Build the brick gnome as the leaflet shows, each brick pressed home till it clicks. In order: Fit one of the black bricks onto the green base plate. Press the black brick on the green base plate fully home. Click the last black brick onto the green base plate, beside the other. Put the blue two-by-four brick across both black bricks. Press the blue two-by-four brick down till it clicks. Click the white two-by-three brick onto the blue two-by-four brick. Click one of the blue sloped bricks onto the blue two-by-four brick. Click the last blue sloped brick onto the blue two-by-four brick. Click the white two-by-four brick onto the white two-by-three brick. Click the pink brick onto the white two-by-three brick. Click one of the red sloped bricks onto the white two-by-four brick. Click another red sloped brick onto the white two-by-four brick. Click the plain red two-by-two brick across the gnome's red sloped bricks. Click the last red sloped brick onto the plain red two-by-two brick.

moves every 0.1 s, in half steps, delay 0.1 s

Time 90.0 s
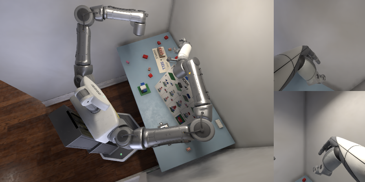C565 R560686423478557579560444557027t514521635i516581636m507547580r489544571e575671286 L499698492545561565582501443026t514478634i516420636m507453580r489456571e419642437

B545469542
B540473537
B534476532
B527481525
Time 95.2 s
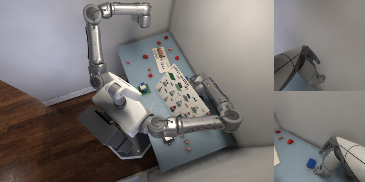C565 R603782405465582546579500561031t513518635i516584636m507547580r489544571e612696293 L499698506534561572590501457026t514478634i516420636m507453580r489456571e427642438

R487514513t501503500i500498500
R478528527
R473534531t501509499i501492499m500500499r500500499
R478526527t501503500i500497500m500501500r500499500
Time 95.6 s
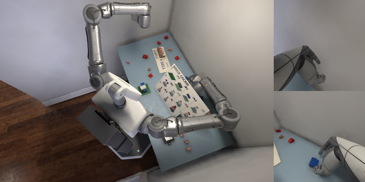C565 R600787409465582545579500561026t514522634i517581635m507547580r489544571e612702298 L499698506534561572590501457026t514478634i516420636m507453580r489456571e427642438

R484518518500502497500t501503500i500496500r500499500
R489512511t500503500i500497500r500501500
Rt500501500i500499500r500501500
R497500500500500500500t500503499i500497499m500499500
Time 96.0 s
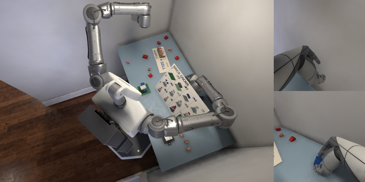C565 R598790412466582546580500561020t515526634i517577635m507548580r489544571e612706301 L499698506534561572590501457026t514478634i516420636m507453580r489456571e427642438

Rt500499500i499500500
Rt500501500i499499500
Rt501503500i500497500
Ri500496500
Rt501504500i500496500
Rt500502500i500498500
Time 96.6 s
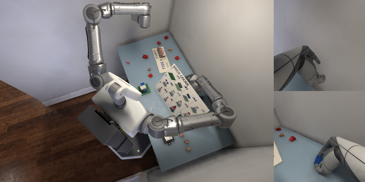C565 R598790412466582545580500561016t515529634i516574636m507547580r489544571e612706301 L499698506534561572590501457026t514478634i516420636m507453580r489456571e427642438

Rt500508498i501492498m500500498r500500498
Rt501514496i502486496m500500496r500500497
Rt501516496i502484496r500500497
Rt501516496i502484496m500500497r500500497
Rt501516496m500500497r500500497
Rt501516496m500500497r500500497
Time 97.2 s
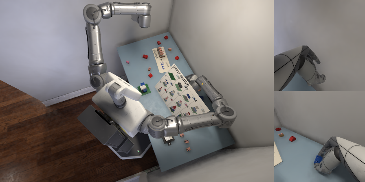C565 R598790412466582545580500561013t515530634i516572635m507547575r489544567e612706301 L499698506534561572590501457026t514478634i516420636m507453580r489456571e427642438

Rt501516496m500500497r500501497
Rt501516496m500500497r500501497
Rt501516495m500500497r500501497
Rt501516495m500500497r500501497e501518494
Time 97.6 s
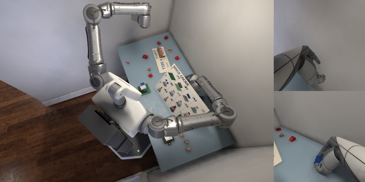C565 R598790412466582545580500561013t515530634i516573635m507547571r489545563e612706301 L499698506534561572590501457026t514478634i516420636m507453580r489456571e427642438

Rt501516495m500501498e502542480
R499500498t501515496m500501498r500501499e500564474
Rt501515496m500501499e498570471
Rt501516496m500501499e496566472
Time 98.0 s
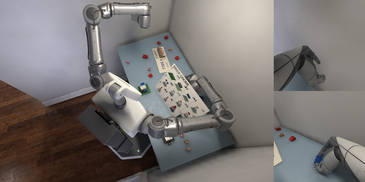C565 R598790412466582545580500561014t515530634i516573635m507548568r489546561e612716295 L499698506534561572590501457026t514478634i516420636m507453580r489456571e427642438

Rt501516496e493568475
Rt501516496e489576476
R499492498t501516496e488564481
R501488494500498503500t501516495e495532487
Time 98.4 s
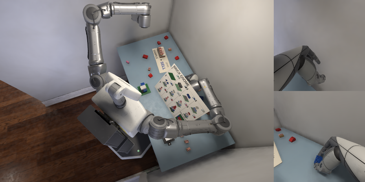C565 R597790412466583545579500561014t515530634i516573635m507549568r489546561e611729290 L498698506534561572590501457026t514478634i516420636m507453580r489456571e427642438

R509458498504494502500t501516495
R514448502507490502500t500516495
R520442502508488501500t500515496
R519440495507488499500t500515496
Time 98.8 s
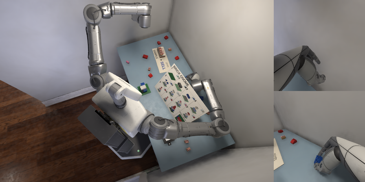C565 R600782413462581546577499564014t515530634i516573635m507549568r489546561e611725288 L499698506534561572590501457026t514478634i516420636m507453580r489456571e427642438

R515436483508488497500t500515496
R510426474509486495500t500515496
R505418471508486494500t500515496
R499414473508486491500t500516496
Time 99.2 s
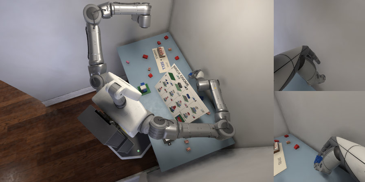C565 R603769409461579546570494571014t515530634i516573635m507549568r489546561e612717281 L499698506534561572590501457026t514478634i516420636m507453580r489456571e427642438

R495412474507488487500t500516496
R492414476505490484500t500516496
R488414479505492481500t500516496
R482412481507494479500t500516495
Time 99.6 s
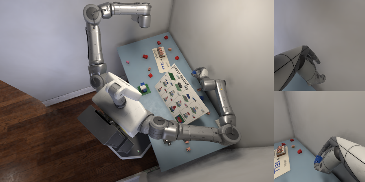C565 R603751404465581547564484575014t515530634i516573635m507549568r489546561e612707274 L499698506534561572590501457026t514478634i516420636m507453580r489456571e427642438

R476420486504496482500t500516495i503484495
R470434501t500516495
R465446517498500501500t500515496
R455442533496502508500t500516496
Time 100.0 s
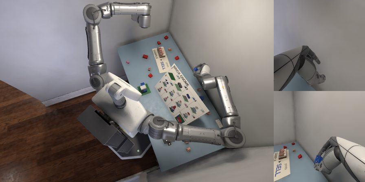C565 R599736403472583548560476576014t515530634i517572635m507549568r489546561e612701274 L499698505534561572590501457026t514478634i516420636m507453580r489456571e427642438

R446430542493502511500t500516496
R439420545492502509500t500516496
R437418546492504509500t500516496i501485496e499460580
R440422544493504511500t500517496e495458578
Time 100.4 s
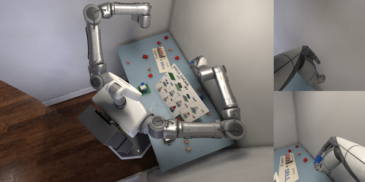C565 R588722411468583545563483576015t515530634i517572635m507549568r489546561e612695288 L499698506534561572590501457026t514478634i516420636m507453580r489456571e427642438

R447430539495504509500t500517496
R458444530495502507500t500516496
R470460521t500516495e494494545
R485478510t500516495e498506527
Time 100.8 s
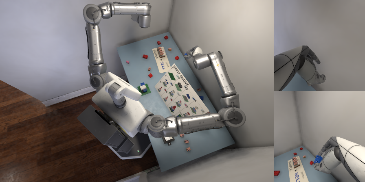C565 R578710419464583542565491575014t515530634i516572635m507549568r489546561e611689299 L499698506534561572590501457026t514478634i516420636m507453580r489456571e427642438

Rt500516495
Rt500516496
Rt500516496
Rt500516496
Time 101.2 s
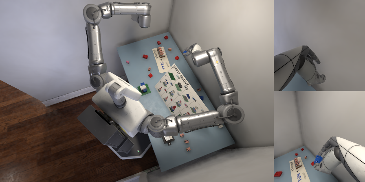C565 R577708420464583542565491575014t515530634i516572635m507549568r489546561e611689300 L499698506534561572590501457026t514478634i516420636m507453580r489456571e427642438

Rt500516495
Rt500516495
R500498497t500516495
Rt500516496
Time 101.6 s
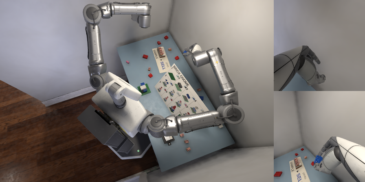C565 R577708420464583542565491575014t515530634i516572635m507549568r489546561e611689300 L499698506534561572590501457026t514478634i516420636m507453580r489456571e427642438

Rt500516496
Rt500516496
Rt500516496
Rt500516496 B498502498
Rt500516495 B492507493
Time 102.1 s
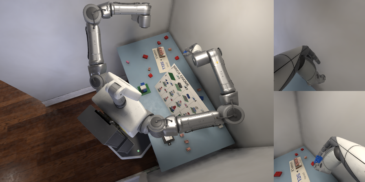C565 R577708419464583542565491575014t515530634i516572635m507549568r489546561e610689300 L499698506534561572590501457026t514478634i516420636m507453580r489456571e427642438

R496498498500502500500t500516495 B484514486
R492494496t500516495 B476521479
R489492496500500500500t500516496 B470528474
R493496498t500516496 B464534468
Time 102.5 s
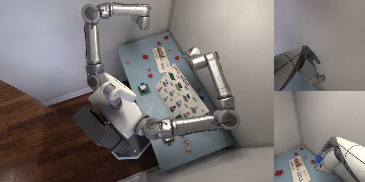C565 R571708411466583544569491571014t515530634i516572635m507549568r489546561e598689290 L498697501538561570588501452026t514478634i516420636m507453580r489456571e422642438

Rt500516496 L496500501 B459539463
Rt500516496 B454543458
Rt500516495 B451546456
Rt500516495 B448549453
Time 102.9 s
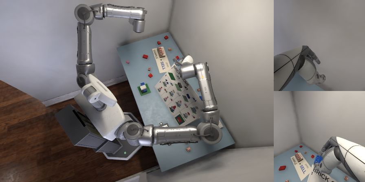C565 R557708396471583547577491563014t515530634i516572635m507549568r489546561e570689273 L495698494545561565582501442026t514478634i516420636m507453580r489456571e412642440

Rt500516495 B447551452
Rt500516496 B447551452
Rt500516496 B448550453
Rt500516496 B450548454
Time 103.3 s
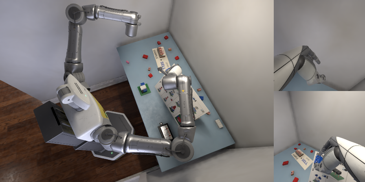C565 R538708380478583551585491552014t515530634i516572635m507549568r489546561e534689256 L489698485554561558573501432026t514478634i516420636m507453580r489456571e401642443

Rt500516496 B453545457
Rt500516496 B457541461
Rt500516495 B461536465
Rt500516495 B467530470
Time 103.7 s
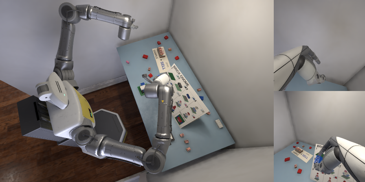C565 R520708368484583553590491542014t515530634i516572635m507549568r489546561e503689246 L484698479560561552565501424026t514478634i516420636m507453580r489456571e392642446

Rt500516495i503484495 B474524477
Rt499516496 B481517483
Rt499516496 B488510490
Rt499516496
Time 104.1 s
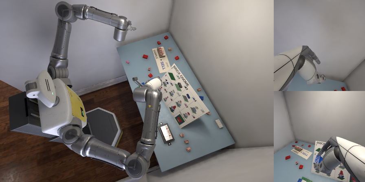C565 R512708364486583554592491537015t515530634i518572635m507549568r489546561e488689242 L482698476563561548561501420026t514478634i516420636m507453580r489456571e388642448

Rt500517495i501485496
Rt500517495
Rt500517495
Rt500516496
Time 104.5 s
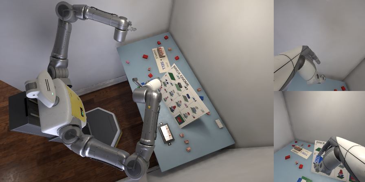C565 R513708363486583554592491537014t515530634i517572635m507549568r489546561e488689242 L482698476563561548561501420026t514478634i516420636m507453580r489456571e387642448

Rt500516496
Rt500516496
Rt500516496
Rt500516496
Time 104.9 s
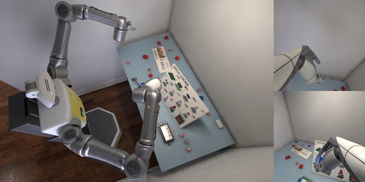C565 R512708363486583554592491537014t515530634i517572635m507549568r489546561e488689242 L482698476563561548561501420026t514478634i516420636m507453580r489456571e387642448

Rt500516496
Rt500516495
R495512502t500516495
R492534507t500516495
R491564515499500502500t500516496
